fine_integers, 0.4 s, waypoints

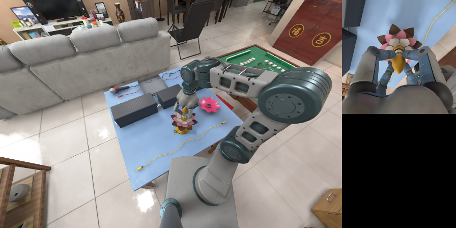R 398 144 212, 0 0 -100, -92 -39 0, 30, tips 0 -24 156, 24 0 156, 0 24 156, -25 0 156. Base. Head 8 56. Camera 10 173 746, 55 8 -83, 14 -99 0
39783,14355,21216,26148,-17382,-2,2983,0,-2442,15610,2415,0,15590,0,2441,15633,-2469,0,15642,0,0,0,1383,9772

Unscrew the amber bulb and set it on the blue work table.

40484,12578,24192,24081,-20162,-3,1435,0,-2105,15487,1789,-100,15398,0,1614,15265,-1636,-100,15270,-5,0,-5,1360,9753
